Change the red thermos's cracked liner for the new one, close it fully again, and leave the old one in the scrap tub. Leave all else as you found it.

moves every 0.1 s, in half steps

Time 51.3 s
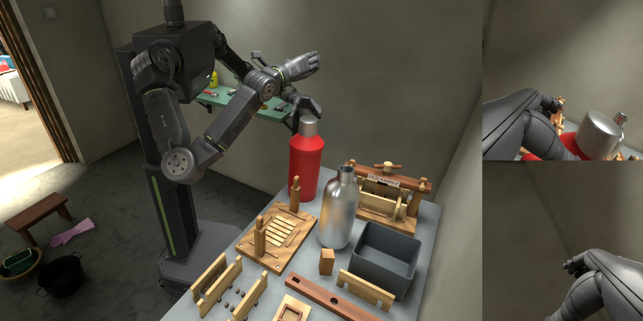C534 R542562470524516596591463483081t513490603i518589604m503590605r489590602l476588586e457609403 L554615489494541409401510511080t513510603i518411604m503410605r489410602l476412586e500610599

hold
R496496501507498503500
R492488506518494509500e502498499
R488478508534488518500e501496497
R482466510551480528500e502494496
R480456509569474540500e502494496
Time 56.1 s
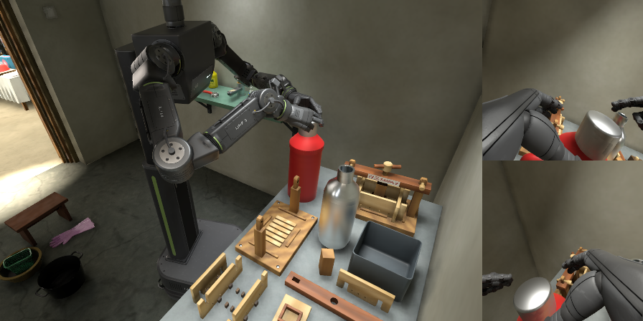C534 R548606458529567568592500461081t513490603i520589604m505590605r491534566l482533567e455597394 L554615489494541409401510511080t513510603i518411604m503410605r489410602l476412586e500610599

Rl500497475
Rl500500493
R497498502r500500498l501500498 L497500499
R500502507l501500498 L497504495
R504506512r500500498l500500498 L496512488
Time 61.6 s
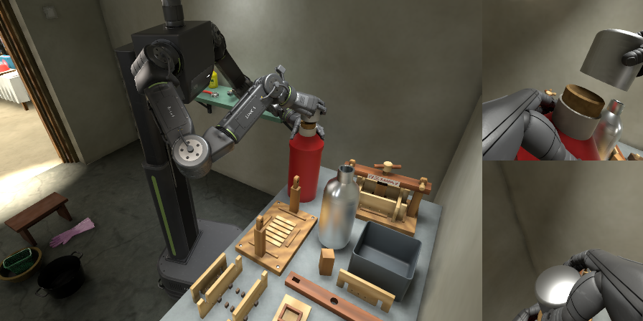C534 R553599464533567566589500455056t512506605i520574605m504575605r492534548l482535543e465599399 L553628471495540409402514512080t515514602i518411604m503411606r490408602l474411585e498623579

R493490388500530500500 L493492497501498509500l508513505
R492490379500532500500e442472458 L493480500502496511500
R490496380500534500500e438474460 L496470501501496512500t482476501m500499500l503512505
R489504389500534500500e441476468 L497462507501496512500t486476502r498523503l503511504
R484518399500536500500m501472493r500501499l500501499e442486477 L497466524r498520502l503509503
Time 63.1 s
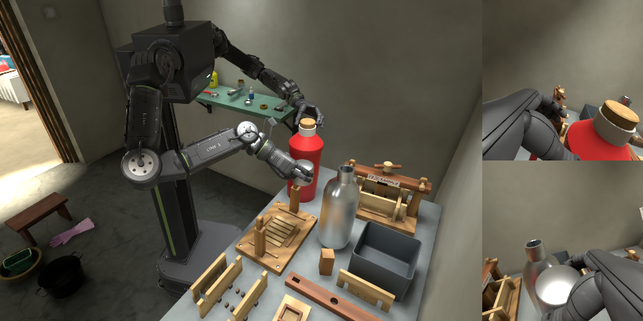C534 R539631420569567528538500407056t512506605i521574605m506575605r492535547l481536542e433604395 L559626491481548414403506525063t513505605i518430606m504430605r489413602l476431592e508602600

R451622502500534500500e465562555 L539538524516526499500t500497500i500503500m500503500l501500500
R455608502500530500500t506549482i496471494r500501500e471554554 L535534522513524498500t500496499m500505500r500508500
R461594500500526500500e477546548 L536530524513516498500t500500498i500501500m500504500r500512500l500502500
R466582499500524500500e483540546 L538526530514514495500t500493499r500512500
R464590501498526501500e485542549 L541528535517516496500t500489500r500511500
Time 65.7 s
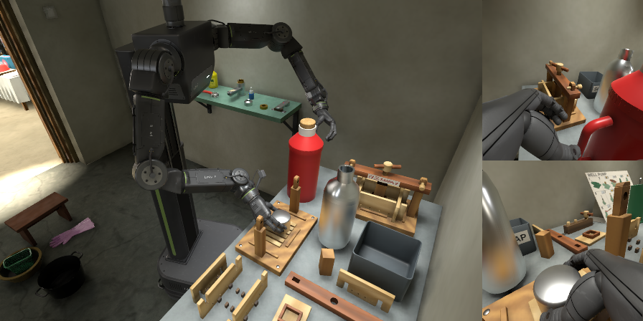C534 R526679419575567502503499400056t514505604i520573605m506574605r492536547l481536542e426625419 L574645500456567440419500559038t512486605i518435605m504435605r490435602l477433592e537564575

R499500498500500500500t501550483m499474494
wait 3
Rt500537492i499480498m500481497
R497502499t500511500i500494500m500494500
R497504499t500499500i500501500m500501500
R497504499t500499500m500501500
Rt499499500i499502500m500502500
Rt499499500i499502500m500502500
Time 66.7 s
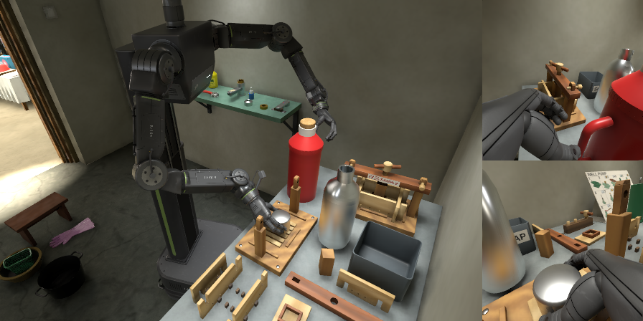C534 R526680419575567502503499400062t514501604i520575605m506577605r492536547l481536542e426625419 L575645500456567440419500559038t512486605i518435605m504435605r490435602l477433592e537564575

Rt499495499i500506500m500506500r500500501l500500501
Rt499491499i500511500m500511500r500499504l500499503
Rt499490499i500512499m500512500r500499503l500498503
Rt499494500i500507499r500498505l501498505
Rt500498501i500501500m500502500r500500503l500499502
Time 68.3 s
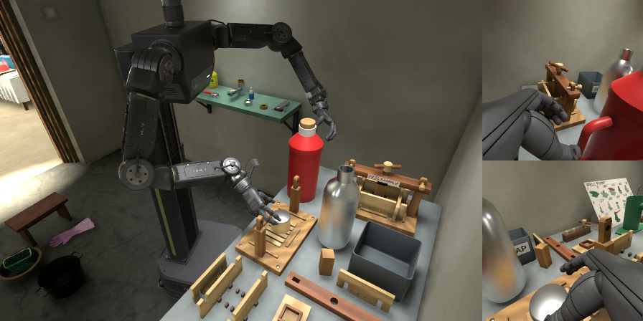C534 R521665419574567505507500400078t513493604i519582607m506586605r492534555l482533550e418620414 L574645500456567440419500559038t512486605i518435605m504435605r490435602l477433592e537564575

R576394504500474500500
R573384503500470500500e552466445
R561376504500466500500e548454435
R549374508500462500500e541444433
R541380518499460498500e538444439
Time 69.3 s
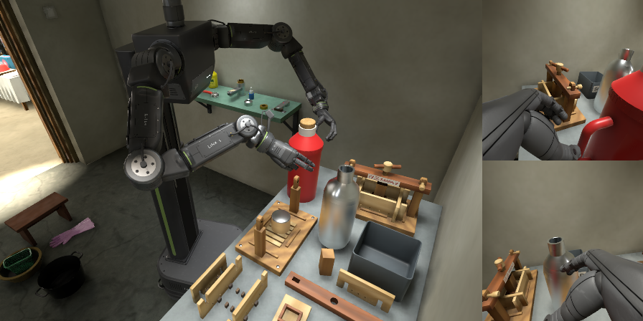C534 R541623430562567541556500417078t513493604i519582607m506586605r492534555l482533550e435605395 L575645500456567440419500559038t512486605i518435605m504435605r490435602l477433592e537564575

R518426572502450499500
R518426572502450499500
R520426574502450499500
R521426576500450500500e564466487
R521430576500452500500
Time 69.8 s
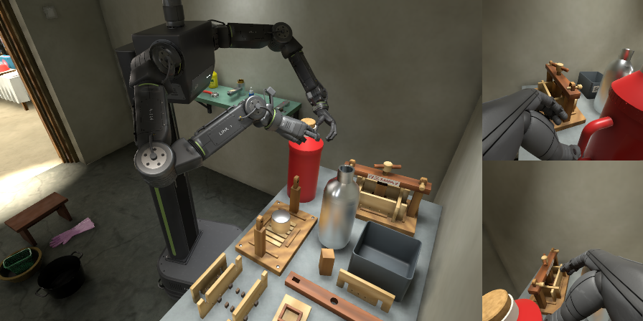C534 R544609446544567560581500441078t513493604i519582607m506586605r492534555l482533550e445598392 L575645500456567440419500559038t512486605i518435605m504435605r490435602l477433592e537564575

R520448571500458500500
R519470567500466500500
R516492555
R513506540502488499500
R506508523
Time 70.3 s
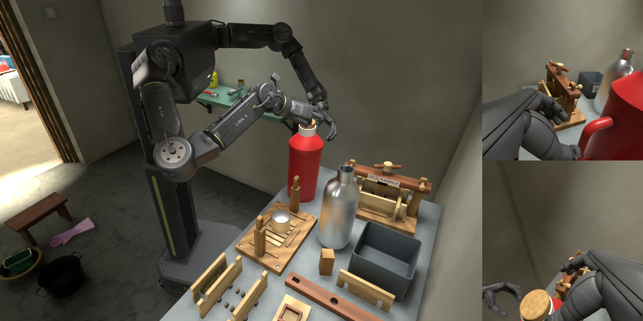C534 R548603459530567568592500460078t513493604i519582607m506586605r492534555l482533550e456597394 L575645500456567440419500559038t512486605i518435605m504435605r490435602l477433592e537564575

hold
hold
R498500501
hold
hold
Ri500504499m499499500
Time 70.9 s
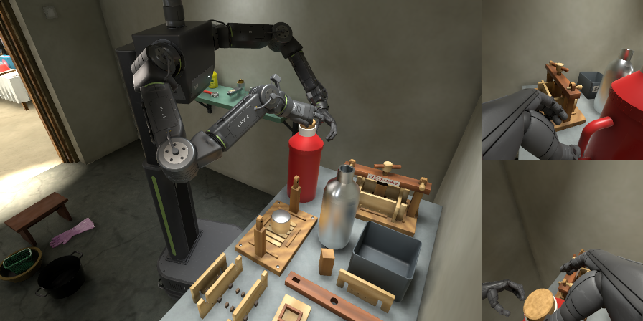C534 R549604460529567569592500461078t513493604i519582607m506586605r492534555l482533550e457598395 L575645500456567440419500559038t512486605i518435605m504435605r490435602l477433592e537564575

Ri498505498m499486498
Rt500498500i496506498m498461484
Rt500497499i494505498m500457468
Rm501468465
Rm502486475
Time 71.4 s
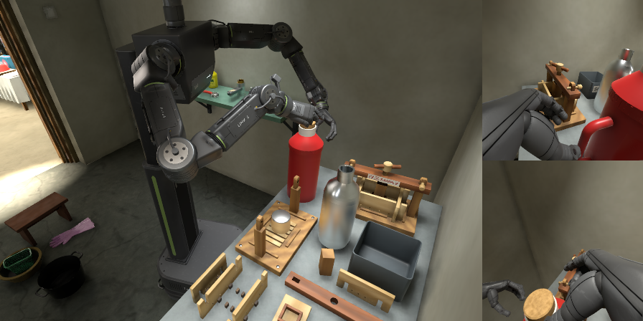C534 R549604460529567569592500461061t513490603i514588604m505539573r492534555l482533550e457598395 L575645500456567440419500559038t512486605i518435605m504435605r490435602l477433592e537564575

Rm501496489
Rm500498494
Rt500502501i500499500m500500495
R498502504t500509501i499495501 L495502496
R500508510i499496501 L492508491
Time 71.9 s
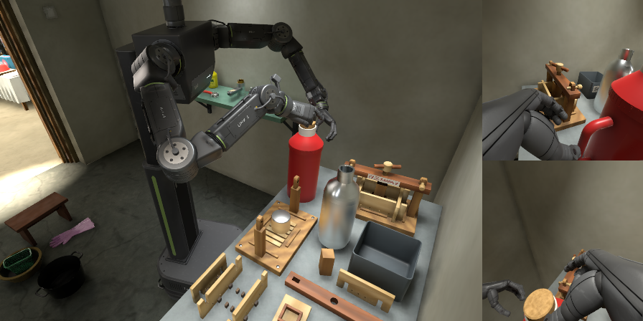C534 R549604460529567569592500461055t513493604i513585605m505537562r492534555l482533550e457598395 L574645500456567440419500559038t512486605i518435605m504435605r490435602l477433592e537564575

R502518520t500504501i500492501 L485518479500504500500e499524488
R504530531 L478530469e499538484
R509538538t500499500i500495500 L473540461500506500500e498554480
R512542543i500496500 L468546457e495558482
R512536538t500501499i500495500 L468546457500504500500e492558481
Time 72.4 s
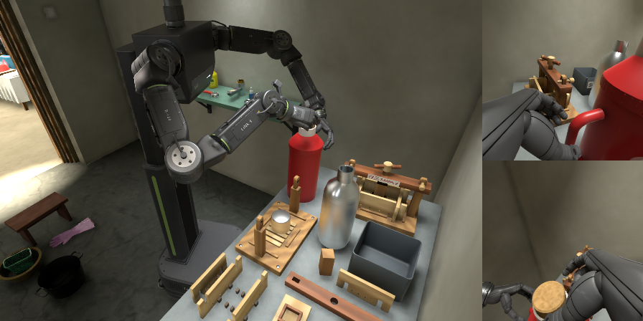C534 R551610467529567569592500461048t513497605i513577605m505537562r492534555l482533550e459603399 L570652493454567442421500562038t512486605i518435605m504435605r490435602l477433592e536571573

R508528533t500503500i500495500 L467544459t500499499r500501500l500499500
R505518521t500504500i500495500 L472536466t500493499i500505500m500506500r500506500l500505500
Rt500505500i500495500 L477528474t500488500i500511500m500511500r500512500l500511500
Ri500495500 L483518483t500489500i500511500m500511500r500512500
Rt500504500i500495500 Lt500499500i500501500m499500500r500504500l501505500
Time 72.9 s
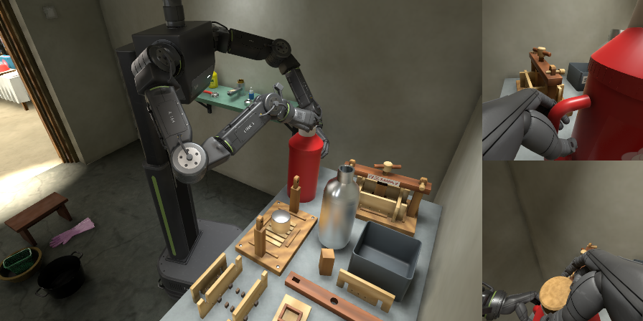C534 R552614470529567569592500461038t513502605i513570605m505537562r492534555l482533550e461606403 L565659487453567442422500562018t512476604i518445605m504445605r490446603l476443592e535579570

Rt500504500i500501500 Lt501495499i500502500m500501500r500503500l501505500
Rt500504500i500501500 Lt500498500i500503500m500503500
Rt500504500i500502500
Rt500504500 Lt500501500i500501500m500501500
Rt500504500 Lt500495499i500503500m500501500
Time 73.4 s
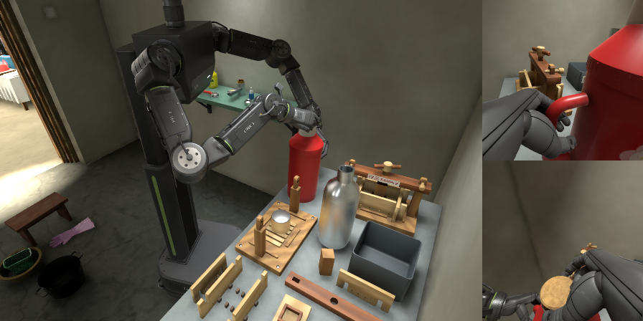C534 R552614470529567569592500461033t513508605i513571605m505537562r492534555l482533550e461606403 L565659486454567442422500562015t513474604i518447605m503447605r490448603l477447592e535580569

Rt500504500 Lt500499500i500501500m500501500
Rt500504500 Lt500496499i500502499
Rt500504500 Lt501493498i500504499m500503499
Rt500503500i500496500 Lt500499500i500501500m500501500
Rt500507499i500490499m500500498r500500498l500500498 Lt500496499i500503499
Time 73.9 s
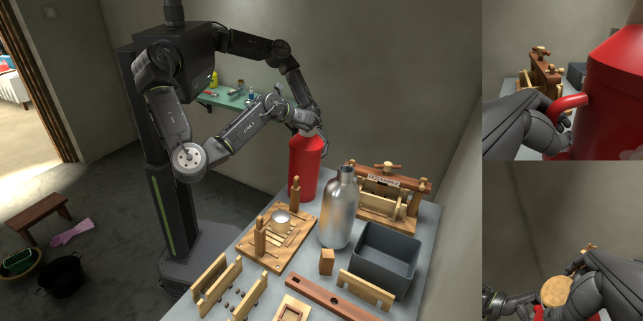C534 R552614470529567569592500461031t513511605i513571605m505537562r492534555l482533550e461606403 L565659486454567442422500562006t513469603i518451605m503449605r490448603l477447592e535580569

Rt501512499i501485499m500500497l501500498 Lt499505502i500498501
Rt501513498r500500497
Rt501515498i502485499m500500497l501501498 L497500502i500497501
R496498501r500500498l501500498
Rm500500497r500500498
Rr500500498l500500498
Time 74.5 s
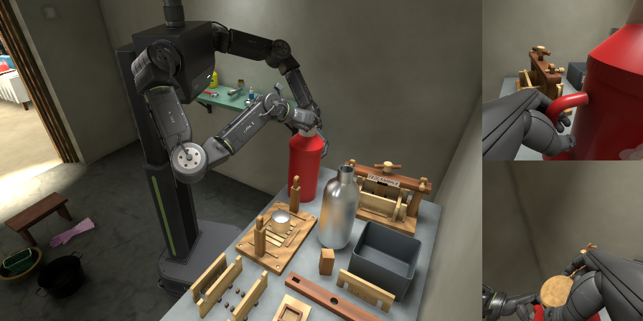C534 R552614470529567569592500461029t513511605i513570605m505537557r492534551l483533546e461606402 L565659487454567442422500562011t512473605i518448605m503449605r490448603l477447592e535580570

L498498501
Ri500485498m500500498r499500498l500500498 Lr500501499
hold
R497496502m500500498r500500498l500501498
R497486502
R497470502m500501498r500501498
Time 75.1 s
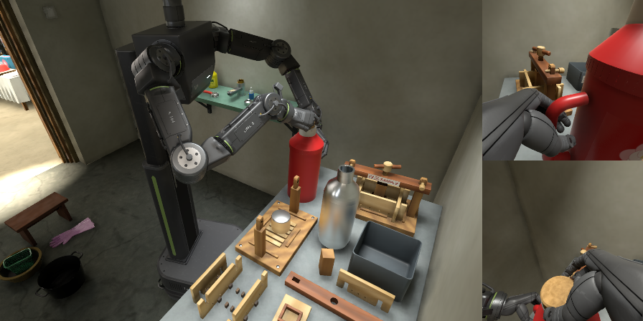C534 R552613470529567569592500461029t513511605i512570605m505537554r492534548l482534544e461606402 L565659487454567442422500562011t512473605i518448605m503449605r490448602l477447592e535580570

R497448499500502500500
R496434491500504500500
R492446457500514500500e499472477
R488470423500526500500e470476467
R485494391500536500500e446480460
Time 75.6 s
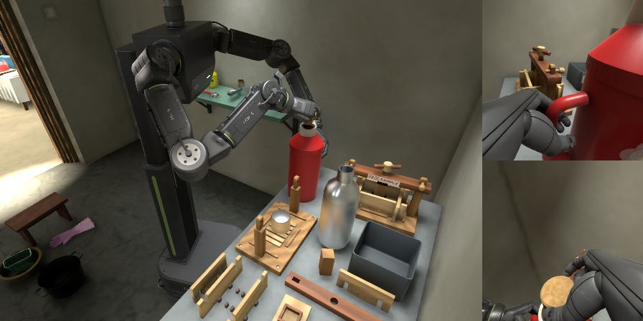C534 R551604464534567566589500455030t513511605i512570605m505538553r492535547l482534543e461602399 L565659487454567442422500562011t512473605i518448605m503449605r489448602l477447592e535580570

R484506378500540500500e435482462
R485512372500542500500e432482465
R485512372500544500500
R485512372499544498500
R481518377497544499500
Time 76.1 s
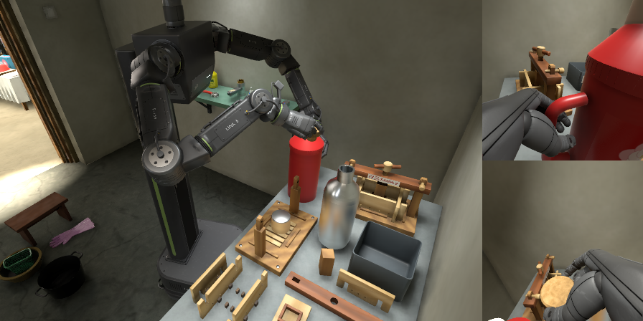C534 R549605441550566556574500433030t513511605i512570605m505538553r492535547l482534543e447598392 L565659487454567442422500562011t512473605i518448605m503449605r490448602l477447592e535580569

R475540393498544501500
R466566416500544500500
R460592445500544500500e450532515
R454610469500542500500
R451618485500540500500
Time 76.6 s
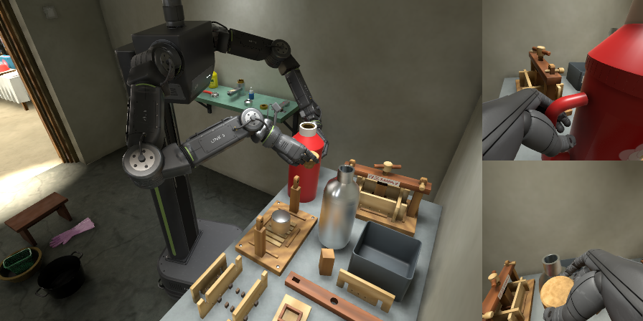C534 R543619421565567536549500413030t513511605i512570605m505538553r492535547l482534543e436601392 L565659487454567442422500562011t512473605i518448605m503449605r490448602l477447592e535580569

R451624495500538500500
R448620499498536501500e463564555
R446614503498536501500e465560555
R442592504498540501500
R442572504499542498500e465558568
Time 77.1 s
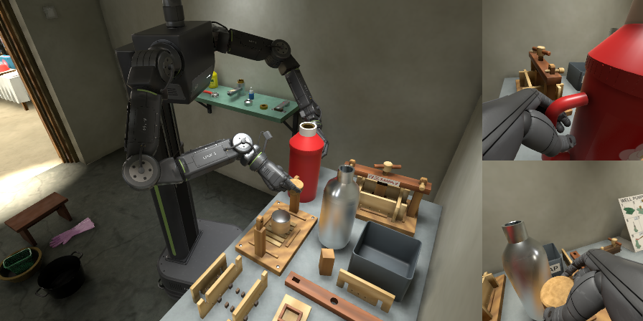C534 R533642419572567518524500403030t513511605i512570605m505538553r492535547l482534543e427613402 L565659487454567442422500562011t512473605i518448605m503449605r490448602l477447592e535580569

R446558503499540498500e464558578
R455554505500532500500e465554580
R469548504500522500500e475542566
R482540503e485530549
Re493518529
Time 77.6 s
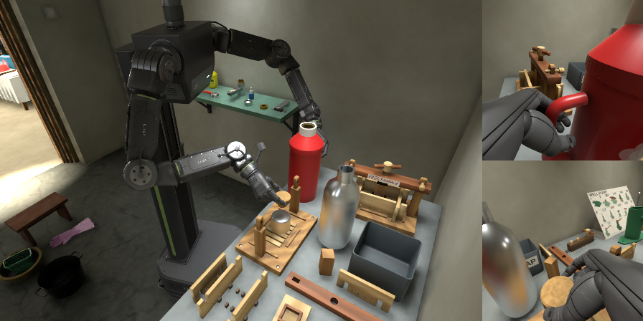C534 R525653420575566503504500400030t513511605i512570605m505538553r492535547l482534543e421622416 L565659487454567442422500562011t512473605i518448605m503449605r490448602l477447592e535580569

R496512501
hold
Rt500514498r500501499l500501499
hold
hold
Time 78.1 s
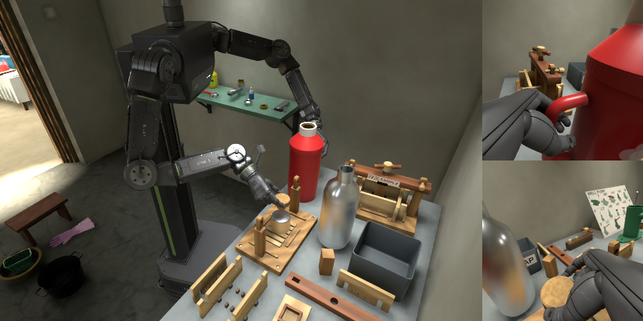C534 R525655419575566502503500400030t512511605i512570605m505538553r492536547l482535542e420623418 L565659487454567442422500562011t512473605i518448605m503449605r490448602l477447592e535580569

R500504500
R503510498
R507522495
R508536494
R508542494
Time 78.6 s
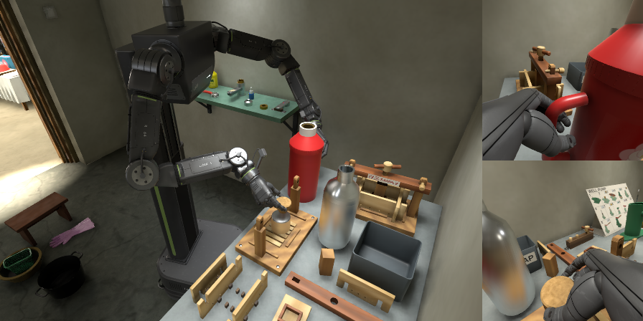C534 R526659419575566502503500400030t512511604i512570605m505538553r492536547l482535542e421624419 L565659487454567442422500562011t512473605i518448605m503449605r490448602l477447592e535580569

R505540497
R501532497
R497522499
R497514502
hold
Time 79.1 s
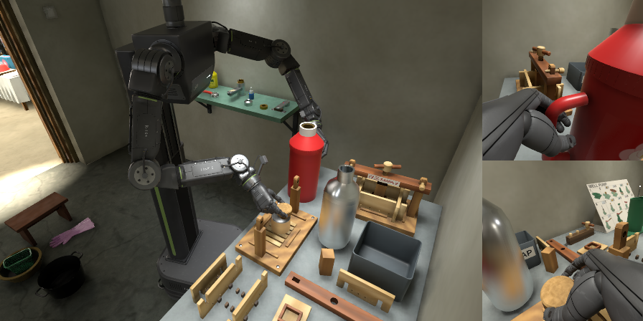C534 R527665418575566502503500400030t513511605i512570605m505538553r492536547l482535542e422625421 L565659487454567442422500562011t512473605i518448605m503449605r490448602l477447592e535580569

hold
R498502501
hold
hold
R498500501
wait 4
R498500501e496510522
Re488520550
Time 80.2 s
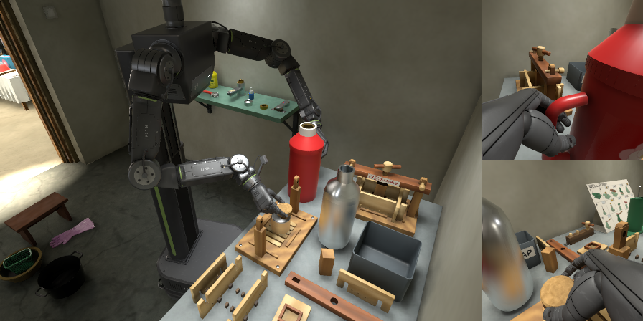C534 R527665418575566502503500400030t513511605i513570605m505538553r492536547l482535542e421626421 L565659487454567442422500562011t512473605i518448605m503449605r490448602l477447592e535580569

Re484528572
Rt499509499i501490500e486528575
R497502499t500502500i500498500
Rt500499500i500501500
Rt500498500i500501500
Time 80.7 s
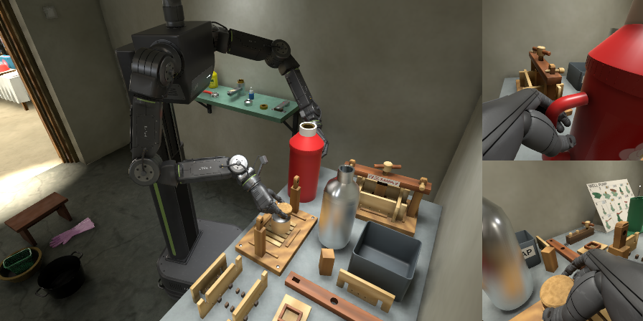C534 R527665419575566503503500400032t513510605i513571605m505538553r492536547l482535542e419630433 L565659487454567442422500562011t512473605i518448605m503449605r490448602l477447592e535580569

Rt500498500i500502500
Rt500498500i500502500
Rt500493500i500506500m500499502r500500501l500499501
Rt500488500i500511500m500500505r500498505l500499502
Rt500488500i500509500m500500505r500499504l500498505
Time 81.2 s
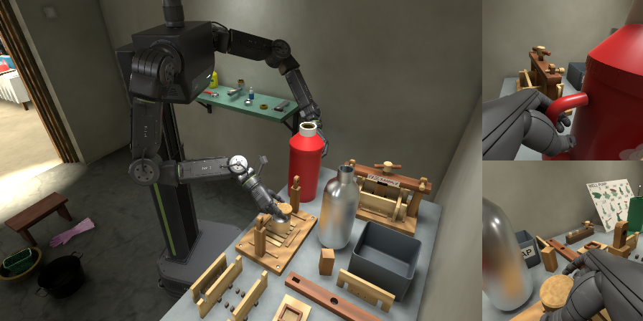C534 R527665418575566502503500400046t513501605i513581606m505537556r492534549l482534544e418630433 L565659487454567442422500562011t512473605i518448605m503449605r490448602l477447592e535580569

Rm500500505r500499503l500500504
Rm500499504r500500502l500499503
Rm500499504
Rt499500500r500500502l500500501
Rm500500502l501500501
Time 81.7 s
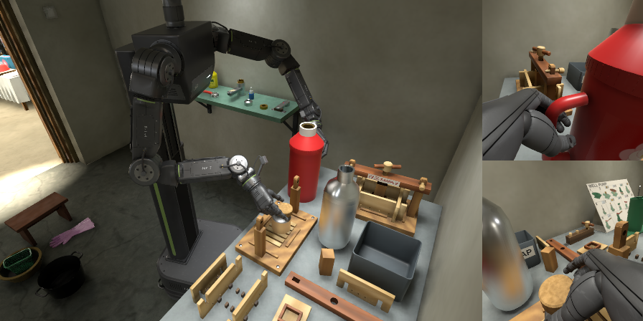C534 R527665418575566502503500400052t513495605i513583605m505537562r492534552l481533548e418630433 L565659487454567442422500562011t512473605i518448605m503449605r490448602l477447592e535580569

R496494501r500500502l501500501
R488482501l501500501
R480464499r500500502l500500502
R473442499500498500500
R480424499500492500500
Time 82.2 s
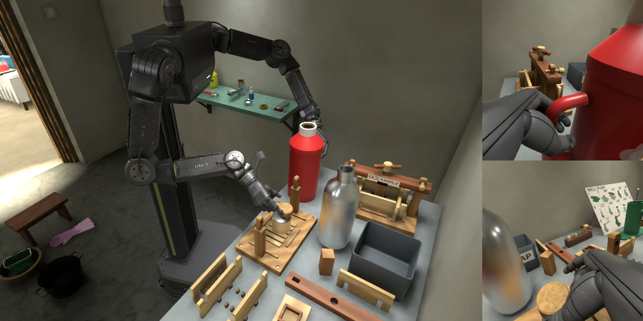C534 R524659418575566503504500400052t512495605i513583605m505537562r492534555l482533550e416629432 L565659487454567442422500562011t512473605i518448605m503449605r490448602l477447592e535580569

R509418503500482500500
R542418505500470500500
R567416505500462500500e554476424
R573410508499458503500e567470417
R564402519497464507500e576470428
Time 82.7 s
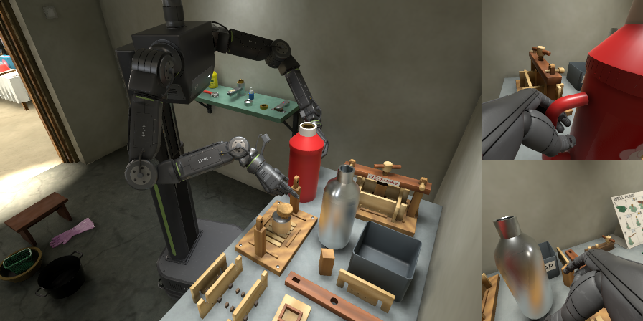C534 R534642420572567519525500403052t512495605i513583605m505537562r492534555l482533550e421625420 L565659487454567442422500562011t512473605i518448605m503449605r490448602l477447592e535580569

R549404529495472511500e577476447
R530426533496482512500
R517452527496492512500
R507474524497496509500
R506482523497500509500
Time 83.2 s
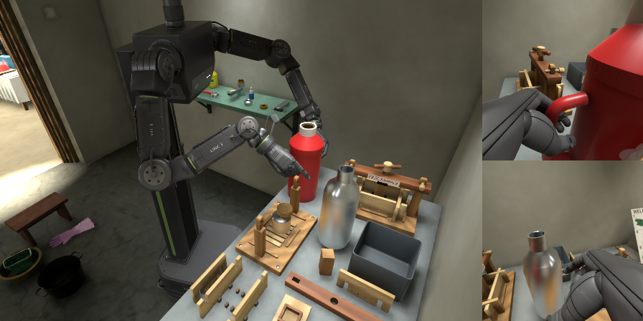C534 R539630425564573524535500406052t512495605i513583605m505537562r492534555l482533550e434622414 L565659487454567442422500562011t512473605i518448605m503449605r490448602l477447592e535580569

R511478526496498505500e537522535
R523464533496496501500e545564632
R514474527496498505500e546586743
R498492518498502511500e545568770
R489504512497506514500e542530716
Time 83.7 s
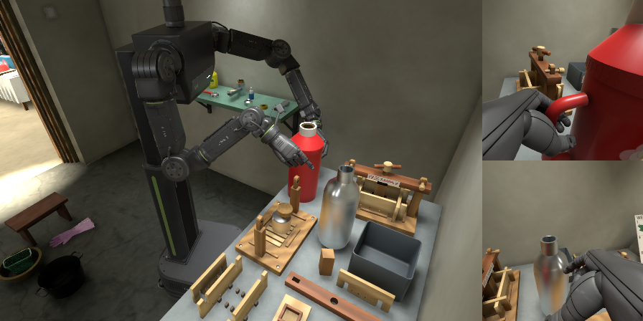C534 R542625430560576523536500407052t512495605i513583605m505537562r492534555l482533550e442633442 L565659487454567442422500562011t512473605i518448605m503449605r490448602l477447592e535580569

R491502516496504515500e545502656
R499494516496504512500e545490615
R501494512e532488575
Re517492539
R498498504498500501500
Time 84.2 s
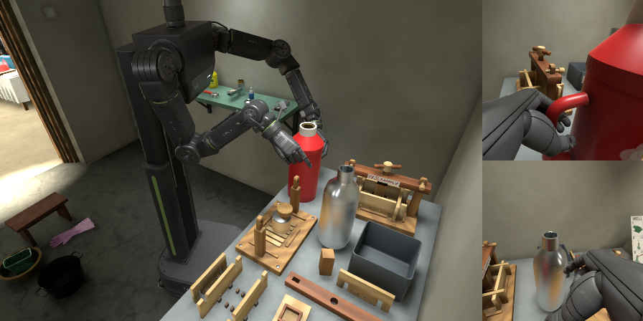C534 R542625433556581520534500406052t512495605i513583605m505537562r492534555l482533550e449633465 L565659487454567442422500562011t512473605i518448605m503449605r490448602l477447592e535580569

hold
hold
hold
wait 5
R499498498
R508484504497494495500
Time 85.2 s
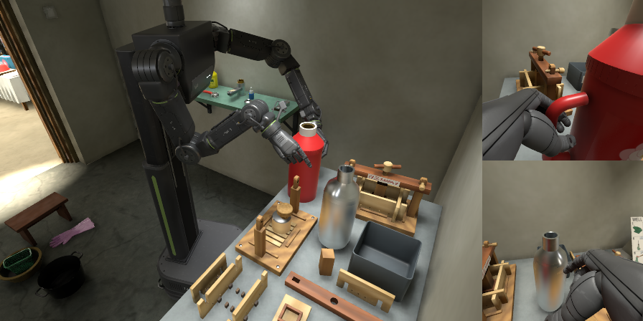C534 R542625433555581520535500406052t512495605i513583605m505537562r492534555l482533550e449633466 L565659487454567442422500562011t512473605i518448605m503449605r490448602l477447592e535580569

R531454520491482487500e521500466
R560412544482462474500e537496431
R581372575472440463500e555488389
R583348606462422458500e570472355
R567348632451408461500e578450325
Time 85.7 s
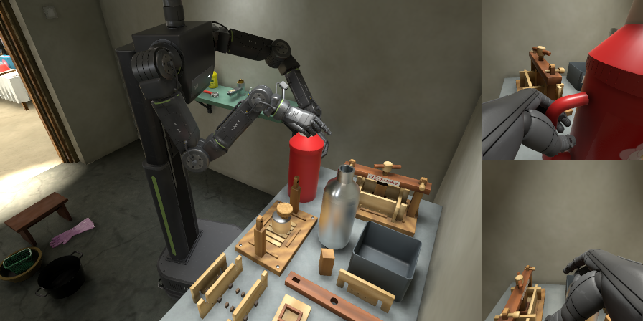C534 R554607443562574526557480421052t512495605i513583605m505537562r492534555l482533550e457631451 L565659487454567442422500562011t512473605i518448605m503449605r490448602l477447592e535580569

R539374641444400468500e576422307
R509418630441402482500e564394300
R482466597443410498500e546372306
R464508554447426512500e523360322
R455534509454442522500e502360345
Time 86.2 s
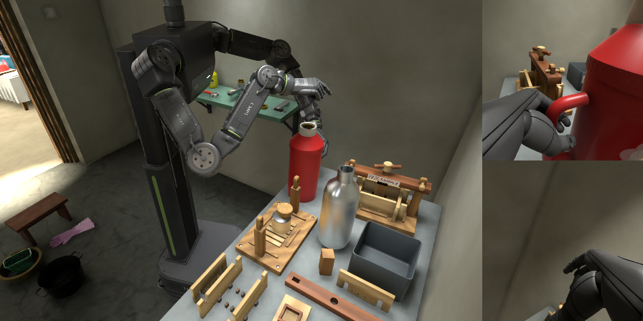C534 R556592468549581532587453488052t512495605i513583605m505537562r492534555l482533550e469612414 L565659487454567442422500562011t512473605i518448605m503449605r490448602l477447592e535580570

R455542477464460525500e486374374
R462538463474474525500e480396407
R472526466484486519500e481426440
R482514478
hold
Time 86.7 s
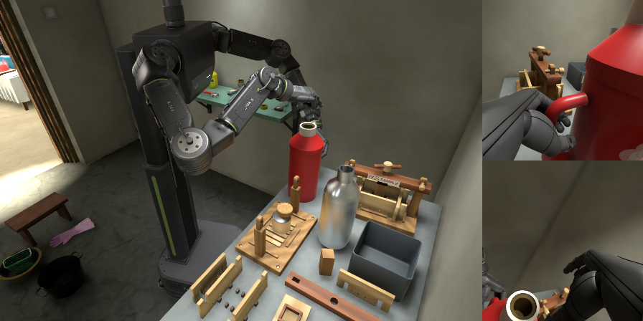C534 R549599462533591525593464508052t512495605i513583605m505537562r492534555l482533550e466592395 L565659487454567442422500562011t512473605i518448605m503449605r490448602l477447592e535580569

R496500498499498503500
hold
hold
hold
R498500501500506500500
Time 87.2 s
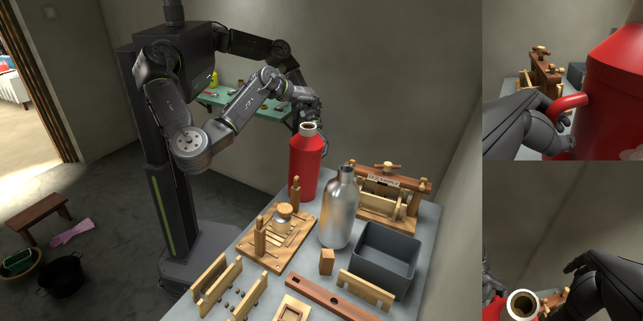C534 R549599462532591525593465509052t512495605i513583605m505537562r492534555l482533550e466591395 L565659487454567442422500562011t512473605i518448605m503449605r490448602l477447592e535580569

R498500504499512503500
R499500506500522507500
R498498508501530509500
R500500510501538512500e544498525
R500498514501540512500e556460515
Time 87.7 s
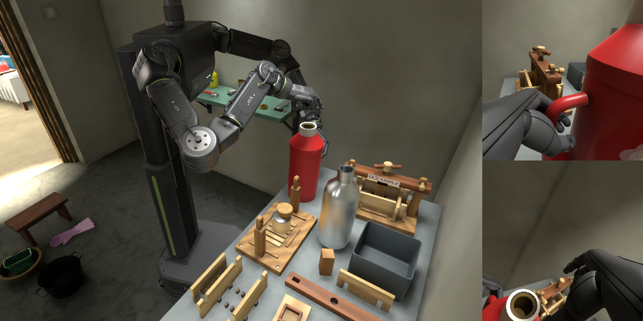C534 R550599463531593520595470491052t512495605i513583605m505537562r492534555l482533550e470593398 L565659487454567442422500562011t512473605i518448605m503449605r490448602l477447592e535580569

R501498519502542513500e571384494
R501498516502544513500e577312485
R501500509502546513500e576274501
R501500502500548514500e568276531
R502498499500548514500e558302560
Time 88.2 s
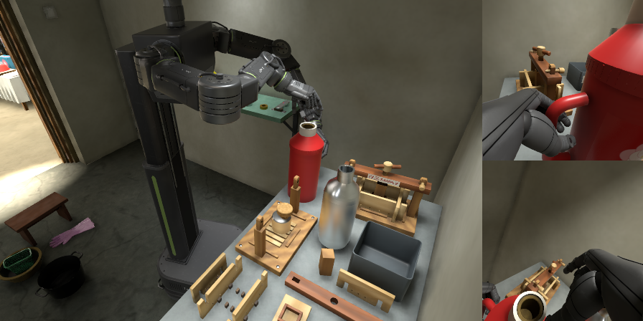C534 R550600466527595513590479463052t512495605i513583605m505537562r492534555l482533550e485561399 L565659487454567442422500562011t512473605i518448605m503449605r490448602l477447592e535580570

R502496499500548514500e548336574
R504496502500548514500e541364584
R503496505500548514500e537390589
R503498508500548514500e532408592
R501496509500546514500e527428588
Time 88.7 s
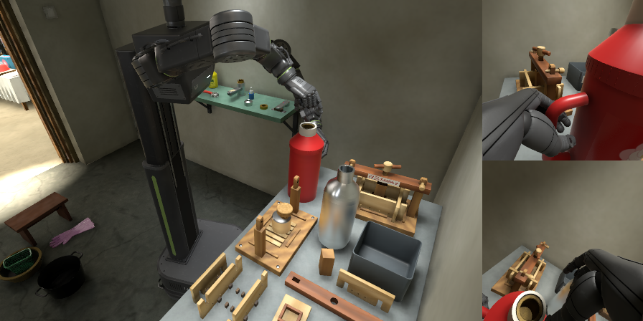C534 R551600466521598506576487437052t512495605i513583605m505537562r492534555l482533550e493533415 L565659487454567442422500562011t512473605i518448605m503449605r490448602l477447592e535580570

R501498509500546514500e523442586
R501498509500546514500e520454581
R501498509500546514500e517460581
R501498509502544513500e516468579
R501500509502544513500e515474577
